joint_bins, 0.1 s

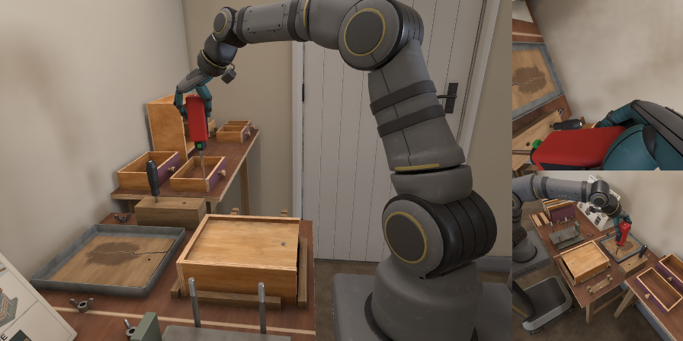R joints 58 19 21 72 9 50 -59, 487 -335 340, 5 -38 -92, 99 12 0, 36, tips 13 13 105, 18 61 105, 4 62 106. Torso joints 529. Base. Camera 228 387 479, 15 -92 -36, -99 -15 -4

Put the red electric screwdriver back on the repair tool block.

119 145 123 110 120 127 138 67 128 128 128 128 128 128 128 128 128 128 128 128 128
